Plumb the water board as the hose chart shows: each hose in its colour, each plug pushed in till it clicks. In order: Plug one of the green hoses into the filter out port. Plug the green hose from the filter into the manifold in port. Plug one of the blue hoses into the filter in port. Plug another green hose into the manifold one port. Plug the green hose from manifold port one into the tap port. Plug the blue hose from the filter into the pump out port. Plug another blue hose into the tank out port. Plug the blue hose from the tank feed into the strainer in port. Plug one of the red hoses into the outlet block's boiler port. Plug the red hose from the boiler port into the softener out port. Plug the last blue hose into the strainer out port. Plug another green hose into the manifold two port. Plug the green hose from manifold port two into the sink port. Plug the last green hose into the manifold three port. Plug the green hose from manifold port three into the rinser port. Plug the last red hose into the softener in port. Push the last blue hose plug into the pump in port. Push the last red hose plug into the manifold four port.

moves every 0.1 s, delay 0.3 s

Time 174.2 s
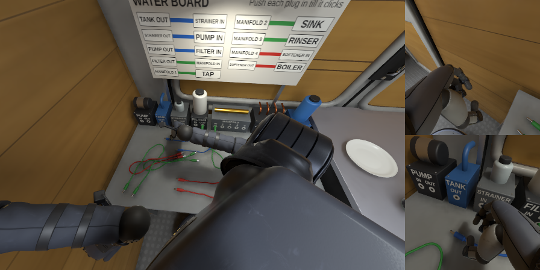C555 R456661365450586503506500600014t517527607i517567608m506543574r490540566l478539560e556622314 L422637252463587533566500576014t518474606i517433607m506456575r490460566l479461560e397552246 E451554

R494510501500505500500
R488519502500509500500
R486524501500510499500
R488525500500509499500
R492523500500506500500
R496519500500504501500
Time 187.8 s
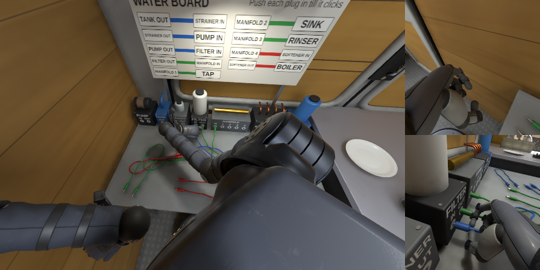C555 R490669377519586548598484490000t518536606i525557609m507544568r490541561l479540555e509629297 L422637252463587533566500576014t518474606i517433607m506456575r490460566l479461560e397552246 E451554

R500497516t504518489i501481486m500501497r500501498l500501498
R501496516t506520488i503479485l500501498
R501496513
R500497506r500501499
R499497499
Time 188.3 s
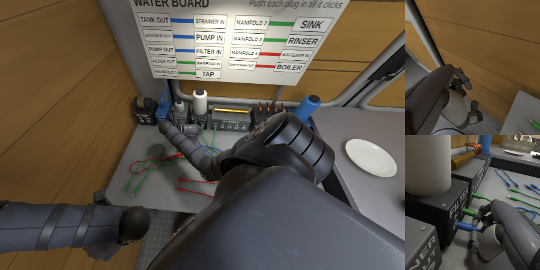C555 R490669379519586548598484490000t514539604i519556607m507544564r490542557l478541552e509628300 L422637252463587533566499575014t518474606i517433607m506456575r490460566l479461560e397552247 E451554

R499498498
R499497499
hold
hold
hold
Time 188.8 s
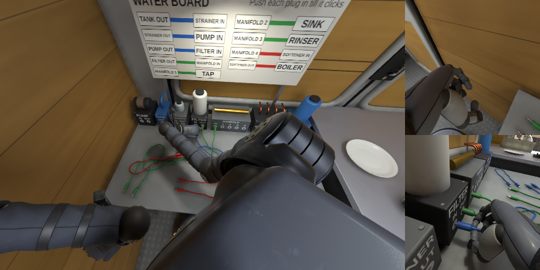C555 R490669377519585549598484490000t515539604i519554607m507545563r490543556l478542551e509629297 L422637252463587533566500575014t518474606i517433607m506456575r490460566l479461560e397552245 E451554

R499497500t506520487i505480485
Rt505514492i503486490m500500502r500499502l500499501
Rt504503498i501497497m500498505r500499503l500499503
Rt503494502i499506500m500499507r500498508l501497506
Rt503493502i499507500r500498507l501498507
Rt502494502i499506500m500500503
R501500499499500500500m500500502r500500502
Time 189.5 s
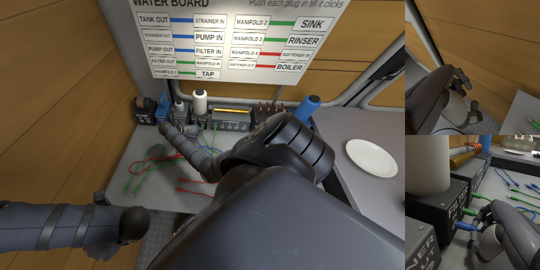C555 R490669378518585549598484490000t515539605i519555608m507544565r490542558l478541552e509629297 L422637252463587533566500576014t518474606i517433607m506456575r490460566l479461560e397552246 E451554

Rt499500500i500501500m500500502r500500502
Ri500499500m500500502
R500500498m499500502
R500499497t500504500i500496500m499500502
Rt501505500i501495500
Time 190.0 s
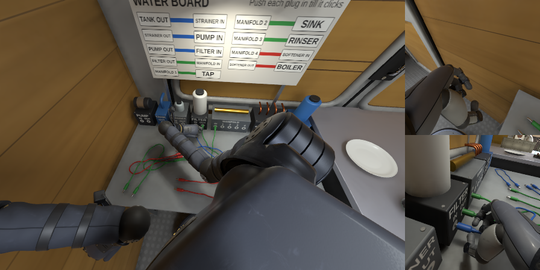C555 R490668378518585549598485490007t518531607i518563608m507543571r490541565l479539559e509629298 L422637252463587533566500576014t518474606i517433607m506456575r490460566l479461560e397552246 E451554

R500500499i501495500
Rt500497500i500495500
R500500500i500495500
Rt501502498i501496498r500500499
Rt502514493i503489492m500500498r500500497l500501498
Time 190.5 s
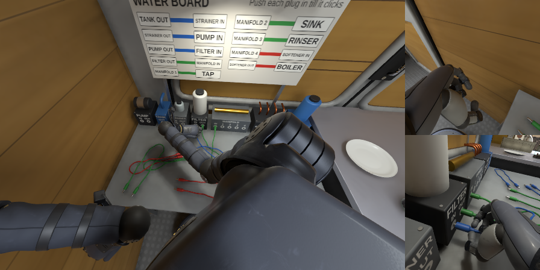C555 R490668377518586548598484490000t518536607i519557608m506543574r490540566l479539559e509629297 L422637252463587533566500575014t518474606i517433607m506456575r490460566l479461560e397552246 E451554

Rt503521488i504483487m501500497l501500497
Rt502518490i503485490m500500497r500500497l501500497
Rt503519488i504483488m500500497r500500497l501501498
R500500503t503521487i505480486m500500497l500500498
R501499507t503522485i505479484m500500497r500500497l500500498
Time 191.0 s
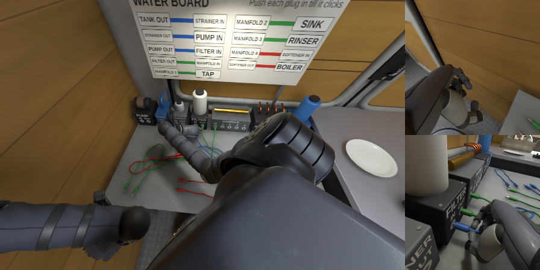C555 R490668377518586548598484490000t518536606i519554607m506543572r490540564l479539558e509629297 L422637252463587533566500575014t518474606i517433607m506456575r490460566l479461560e397552246 E451554

R501499512m500500497l500500498
R501499516m500500497r500500497l500501498e501496513
R502499518i505478483m500500497l500501498
R502498517
R502499515i505478484m500501498r499501498l500501499
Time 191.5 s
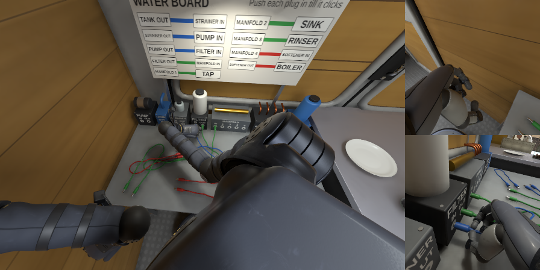C555 R490668378519586548598484490000t517537606i519555608m506543567r491540560l479540554e509628299 L422637252463587533566499575014t518474606i517433607m506456575r490460566l479461560e397552247 E451554

R501499508
R500500500
R500500498t504523484m500501499r500502499l500501499
hold
Rt503522485i505479484
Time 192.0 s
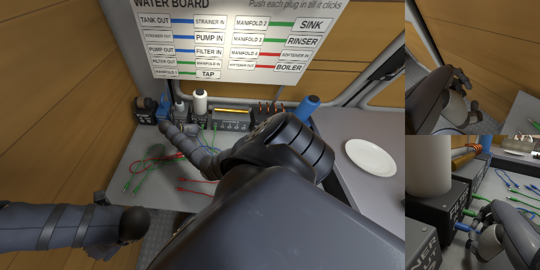C555 R490668379519586548598484490000t517537606i519555608m506544563r490541557l478541552e509628300 L422637252463587533566499575014t518474606i517433607m506456575r490460566l479461560e397552247 E451554

Rt503518489i504482488r500501499
Rt502516490i503484489
Rt501511493i502490492m500500502r500499502l500499501
Rt501501498i500502497m500499506r500499503l501499503
Rt499493500i497510499m500498509r500498508l501498507
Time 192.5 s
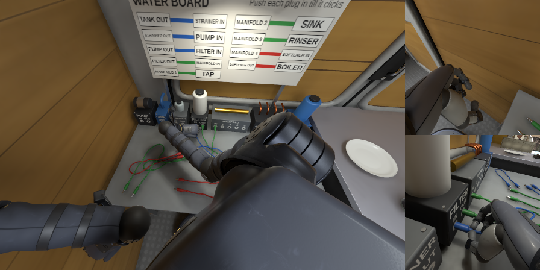C555 R490668378518586548598484490000t517537607i519554609m506545562r490543555l478542551e510629298 L422637252463587533566500576014t518474606i517433607m506456575r490460566l479461560e397552246 E451554

Rt499490501i496511499m500499508r500499505l500498504
Rm500500506l500499502
Rt500497500m500500502r500500502l500500502
Ri500500501m500500501
Ri500499500r500500502
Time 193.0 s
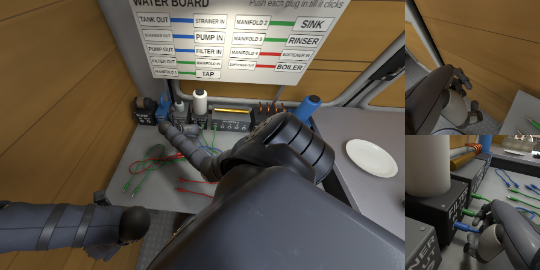C555 R490668378518586548598484490009t518530607i518564608m506543572r490541562l478540556e510629298 L422637252463587533566500575014t518474606i517433607m506456575r490460566l479461560e397552246 E451554

Rr500500502l500500501
R500497499
R498488493r500499501
R494478485500498500500l501499501
R486474475500492500500
R480474468500484501500t500498500i500502500e514509479
R477483466500477501500e524510480
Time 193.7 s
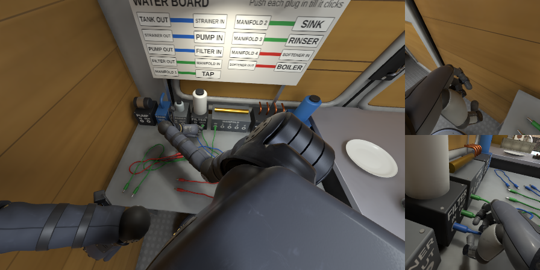C555 R489666376518586548598484490011t518528607i517565608m506543574r490541566l478540559e510629297 L422637252463587533566500575014t518474606i517433607m506456575r490460566l479461560e397552246 E451554

R475493467500473501500e527509481
R474498469500470501500e527507482
R473499470500470501500e530504490
R473499470499470502500e529502496
R473499471499470502500e527502497
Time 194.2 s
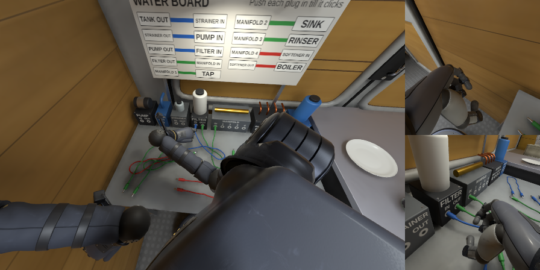C555 R476655359497586551595486529014t518527607i517567608m506543574r490540566l479539560e522634285 L422637252463587533566500575014t518474606i517433607m506456575r490460566l479461560e397552246 E451554

R473499471499470501500e524501498
R473498471499470501500e523499504
R472498471499469501500e523497519
R472499472498469501500e520496524
R473500473498470501500e515497513
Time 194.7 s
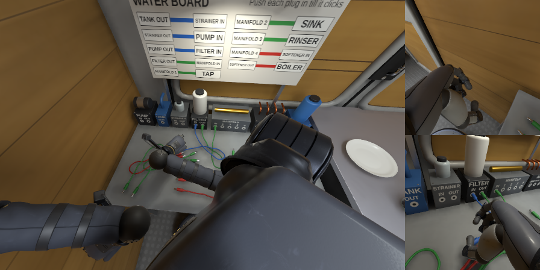C555 R461654344471586541568488572014t518527607i517567608m506543574r490540566l479539560e533635283 L422637252463587533566500575014t518474606i517433607m506456575r490460566l479461560e397552246 E451554

R472499473498470501500
R471498471498470501500
R471498472498470501500
R471498473498470500500
R470498474499470500500e494493529
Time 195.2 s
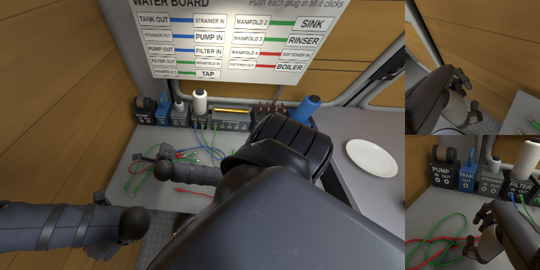C555 R443654325452587513511492599014t518527607i517567608m506543574r490540566l479539560e543633293 L422637252463587533566500575014t518474606i517433607m506456575r490460566l479461560e397552246 E451554

R469498474499469500500
R469498473498469500500
R469498473498470500500
R469498474498470499500
R468498473498470499500e468484531
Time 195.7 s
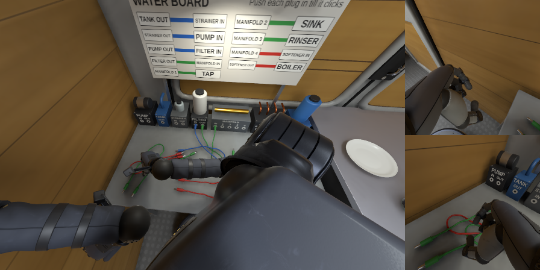C555 R428653309453587485460494592014t518527607i517567608m506543574r490540566l479539560e540630304 L422637252463587533566500575014t518474606i517433607m506456575r490460566l479461560e397552246 E451554

R468498473499470499500
R468498473499470499500
R468497473499471499500
R471497477499475499500
R476497481499479499500
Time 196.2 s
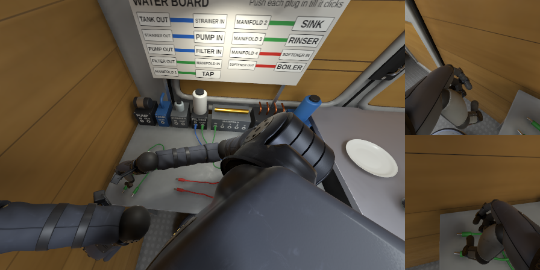C555 R412653292471587460417497555014t518527607i517567608m506543574r490540566l479539560e525623319 L422637252463587533566500576014t518474606i517433607m506456575r490460566l479461560e397552246 E451554

R479497483499481500500
R482497485500484500500e468481503
R489498491500491500500e479485504
R496499498500497500500e493494502
hold
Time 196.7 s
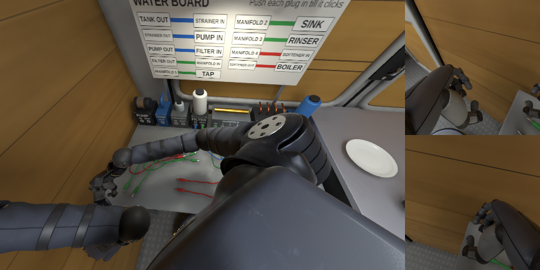C555 R399652279494587450401500512014t518527607i517567608m506543574r490540566l479539560e503613324 L422637252463587533566500576014t518474606i517433607m506456575r490460566l479461560e397552246 E451554

hold
hold
R499500500
B500500495
B500500482
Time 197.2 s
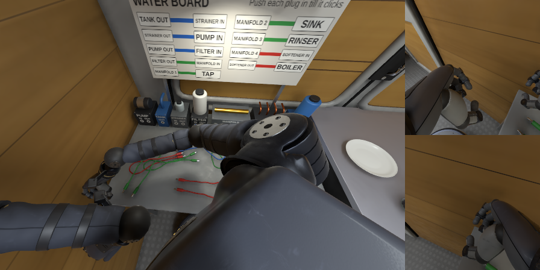C555 R396652277498587450400500503014t518527607i517567608m506543574r490540566l479539560e498609325 L422637252463587533566500575014t518474606i517433607m506456575r490460566l479461560e396552246 E451554

R501499501 B500500464
B500500449
L502500502 B500500443
R501500501 L501500502 B500500445
B500500455
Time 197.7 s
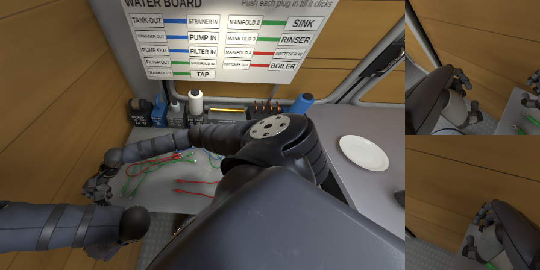C555 R396652277498587450400500503014t518527607i517567608m506543574r490540566l479539560e498609326 L422637252463587533566499575014t518474606i517433607m506456575r490460566l479461560e397552247 E451554

B500500472
hold
R499500498 L499500498
L499500498
hold
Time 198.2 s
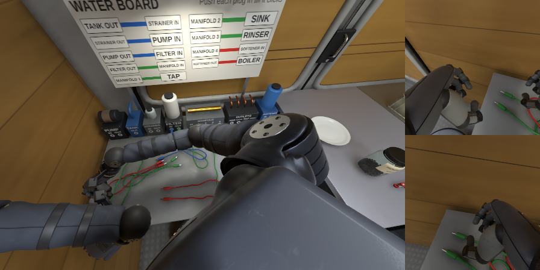C555 R396652277498587450400500503014t518527607i517567608m506543574r490540566l479539560e498609325 L422637252462587533566500576014t518474606i517433607m506456575r490460566l479461560e396552246 E451554

hold
hold
R498502501
R493507502e497506490
R489515504e495512481
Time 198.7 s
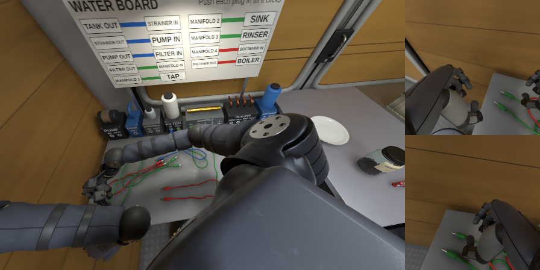C555 R396652277498587450400500503014t518527607i517567608m506543574r490540566l479539560e498609325 L422637252463587533566500575014t518474606i517433607m506456575r490460566l479461560e397552246 E451554

R489522504e495514477
R492519502e496511480
R497510501e498506489
R500503500
hold
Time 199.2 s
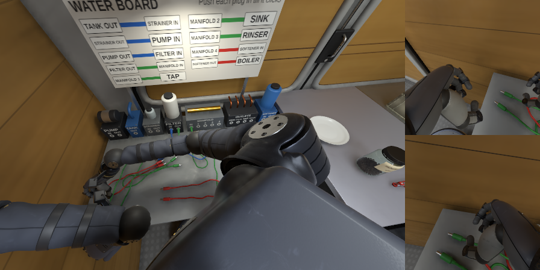C555 R392659279499586450400500503014t518527607i517567608m506543574r490540566l479539560e495614316 L422637252463587533566500576014t518474606i517433607m506456575r490460566l479461560e397552246 E451554

hold
R500501499
R500509493
R500517486
R500523483500501500500
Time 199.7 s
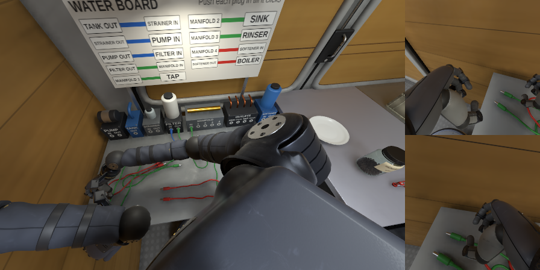C555 R392661279498587450400500503014t518527607i517567608m506543574r490540566l479539560e495615315 L422637252463587533566500576014t518474606i517433607m506456575r490460566l479461560e397552246 E451554

R500525484
R500523489
R501520495
R501517499
R500514499
